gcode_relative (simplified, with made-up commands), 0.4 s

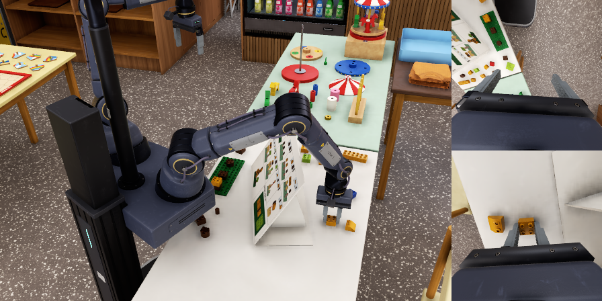R 397 -512 20, 0 0 -100, -48 88 0, 31. L 416 161 457, 0 0 -100, 0 100 0, 110. Base. Camera -621 -1061 1118, 57 58 -58, 69 -72 -5

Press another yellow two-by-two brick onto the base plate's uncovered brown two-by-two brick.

T1 G91 G1 X0.2 Y1.7 Z71.2 A0.1 B0.1 C6.1 S20.8
T2 G91 G1 X0.0 Y-0.3 Z0.0
